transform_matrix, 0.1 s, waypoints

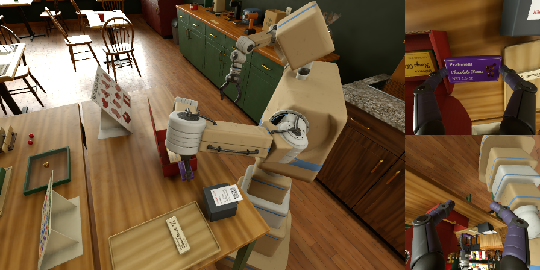R 334 -262 175, 0 43 -90, -100 0 0, 66, tips 0 -42 146, 0 41 146. L 364 259 119, -1 1 -100, -62 78 1, 94, tips 0 57 146, 0 -54 147. Base. Camera 90 780 825, 27 -70 -66, -93 -38 2
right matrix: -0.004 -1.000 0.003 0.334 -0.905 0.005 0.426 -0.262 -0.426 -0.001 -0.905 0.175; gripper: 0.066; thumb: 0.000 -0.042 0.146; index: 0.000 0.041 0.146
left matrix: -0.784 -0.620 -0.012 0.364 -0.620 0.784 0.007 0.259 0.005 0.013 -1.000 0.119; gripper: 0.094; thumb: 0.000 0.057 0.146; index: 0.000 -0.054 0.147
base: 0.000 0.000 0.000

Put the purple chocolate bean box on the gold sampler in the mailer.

right matrix: -0.004 -1.000 0.002 0.334 -0.904 0.005 0.427 -0.263 -0.427 0.000 -0.904 0.175; thumb: 0.000 -0.041 0.146; index: 0.000 0.042 0.146
left matrix: -0.789 -0.614 0.001 0.439 -0.614 0.789 0.005 0.178 -0.003 0.003 -1.000 0.118; gripper: 0.079; thumb: 0.000 0.042 0.146; index: 0.000 -0.031 0.146
base: 0.000 0.000 -0.001
